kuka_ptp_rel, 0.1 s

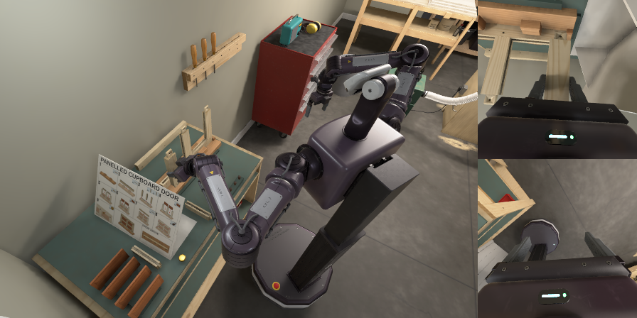R joints -32 132 34 117 -67 27 147, 430 -276 230, 0 0 -100, 0 -100 0, 110. L joints 79 121 -84 133 -42 -30 121, 405 522 232, 66 38 -64, -50 87 0, 45. Torso joints 757. Base. Camera -245 639 1050, 54 -36 -76, -50 -86 5

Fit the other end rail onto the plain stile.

R: PTP_REL {A1 -0.08, A2 0.09, A3 0.03, A4 -0.08, A5 0.03, A6 0.03, A7 0.02}
L: PTP_REL {A1 -0.27, A2 -1.42, A3 -0.21, A4 -1.55, A5 0.48, A6 -0.10, A7 -0.34}
L: GRIP(34.6)
